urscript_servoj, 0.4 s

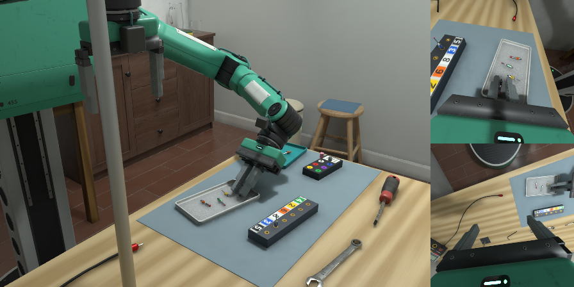R joints 106 20 -88 91 -75 97 -109, 577 -29 318, 0 0 -100, 0 100 0, 110. L joints 35 56 -46 94 109 -66 108, 561 260 21, 3 -76 -64, -100 -4 0, 16. Torso joints 615. Camera 1142 -358 519, -67 62 -41, 68 73 -1
servoj([1.8512, 0.3570, -1.5438, 1.5812, -1.3067, 1.6909, -1.8987]) # right
rq_move(0) # right
servoj([0.6114, 0.9764, -0.8017, 1.6446, 1.9042, -1.1432, 1.8813]) # left
rq_move(219) # left
set_torso([0.615])

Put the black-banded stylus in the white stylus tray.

servoj([0.6683, 1.0252, -0.7661, 1.7086, 1.9347, -1.1984, 1.9629]) # left
rq_move(107) # left
